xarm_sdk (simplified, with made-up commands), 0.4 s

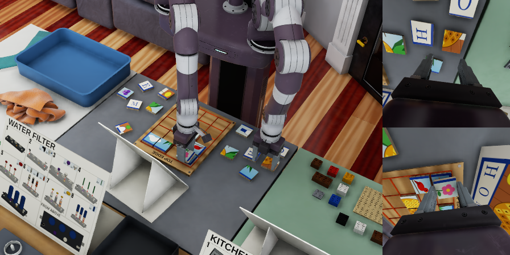R 356 77 55, 0 -1 -100, 100 6 0, 50. L 230 323 52, 0 -2 -100, -3 100 -2, 62. Base. Camera 1396 747 1389, -61 -38 -70, -55 83 3
right.set_servo_cartesian([356.3, 77.1, 55.5, -179.9, 0.5, 93.5])
right.set_gripper_position(453)
left.set_servo_cartesian([230.1, 323.2, 52.3, -179.1, 0.0, -178.6])
left.set_gripper_position(561)
base.move(0.0, 0.0, 0.0)

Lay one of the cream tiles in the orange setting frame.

right.set_servo_cartesian([356.9, 85.4, 55.6, -180.0, 0.1, 90.3])
right.set_gripper_position(416)
left.set_servo_cartesian([229.2, 331.8, 51.8, -179.6, -0.5, -176.9])
